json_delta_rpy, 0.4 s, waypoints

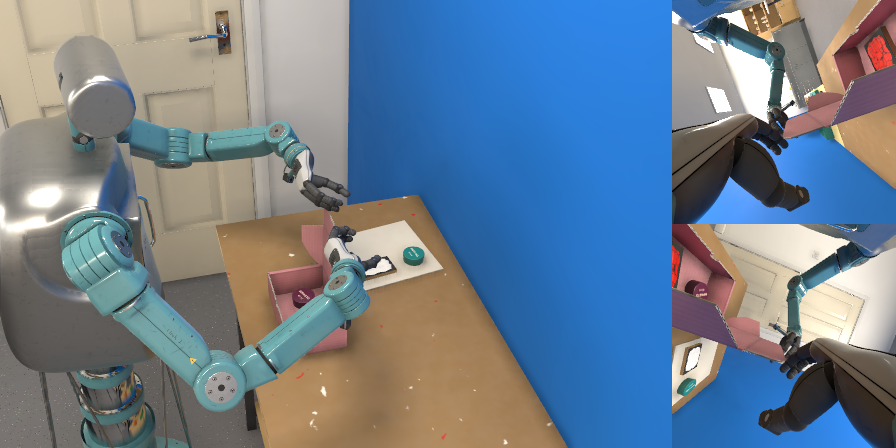R 567 -96 1065, 76 56 -33, -51 83 23, 62, tips 15 9 124, 21 85 125, 5 85 125. L 568 87 1065, 76 -56 -33, 52 83 -22, 62, tips 15 -8 124, 21 -86 125, 4 -85 125. Base. Camera 146 -1442 2183, 21 77 -60, 97 -26 0

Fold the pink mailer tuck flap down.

{"right": {"position": {"x": -39.6, "y": 0.7, "z": -5.2}, "rotation": {"roll": 0.0, "pitch": -7.7, "yaw": -0.1}, "thumb": {"thumb_x": 0.3, "thumb_y": -0.2, "thumb_z": 0.0}, "index": {"index_x": 0.0, "index_y": -0.1, "index_z": -0.1}, "middle": {"middle_x": -0.3, "middle_y": 0.3, "middle_z": 0.1}}, "left": {"position": {"x": -39.3, "y": 0.2, "z": -5.9}, "rotation": {"roll": -0.1, "pitch": -7.4, "yaw": -0.1}, "grip": 0.64, "thumb": {"thumb_x": 0.2, "thumb_y": -0.6, "thumb_z": -0.1}, "index": {"index_x": -0.2, "index_y": 0.4, "index_z": -0.8}, "middle": {"middle_x": -0.4, "middle_y": 0.8, "middle_z": 0.1}}, "base": {"forward": 0.0, "left": 0.2, "turn_left": 0.0}}
